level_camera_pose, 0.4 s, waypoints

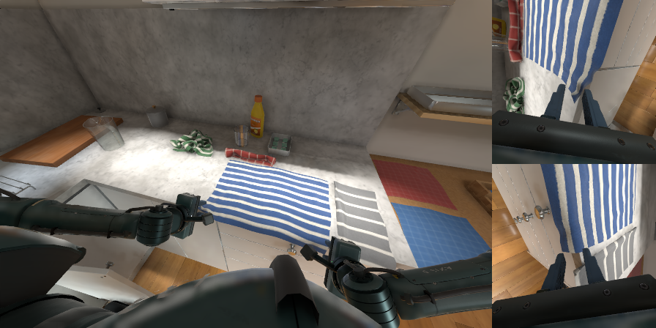R 233 491 179, 19 76 62, 23 -65 73, 30. L -150 479 309, 19 72 67, -21 69 -69, 30. Base. Head 12 42. Camera 1433, 0 67 74, 100 0 0
R558623295519576562523435573030 L462620327519572567479569431030 B500500500 E500500

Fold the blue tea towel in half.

R558621293514588546526452584030 L462613325518578559470562428030 E501500
